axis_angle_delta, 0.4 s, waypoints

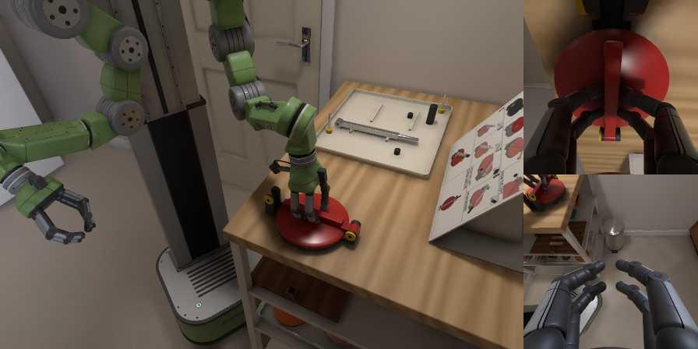R 303 -321 110, 56 43 -71, 56 -83 -6, 13, tips 18 -15 147, 18 15 147, -18 15 146, -18 -15 146. L 497 167 47, 15 8 -98, -49 87 -1, 18, tips 19 18 145, 18 -16 145, -18 -17 145, -18 17 145. Base. Camera 968 -202 671, -69 35 -64, 51 86 -7

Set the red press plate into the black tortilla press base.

right position: 0.0 0.0 0.0; rotation: -0.27 -0.96 -0.01 0.1; gripper: 1.3; thumb: 0.0 0.0 0.0; index: 0.0 0.0 0.0; middle: 0.0 0.0 0.0; ring: 0.0 0.0 0.0
left position: 0.0 0.5 2.2; rotation: -0.85 0.40 -0.34 0.2; gripper: 3.5; thumb: 0.0 0.6 0.2; index: 0.0 -0.7 0.3; middle: 0.0 -0.5 0.2; ring: 0.0 0.5 0.2
